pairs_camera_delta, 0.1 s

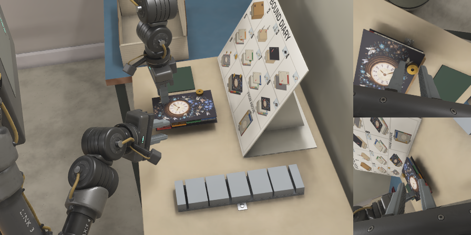R -34 30 1366, 58 -12 81, -15 96 25, 25. L -38 -63 1569, 9 72 69, -28 -65 71, 27. Base. Camera 1100, -9 -72 -69

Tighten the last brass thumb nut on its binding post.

R: position x=+0 y=+0 z=+0 | L: position x=+0 y=+0 z=+0 rotation rx=+0.0 ry=+0.2 rz=+0.2 grip=-27 | base forward=+0 left=+0 turn_left=+0.0
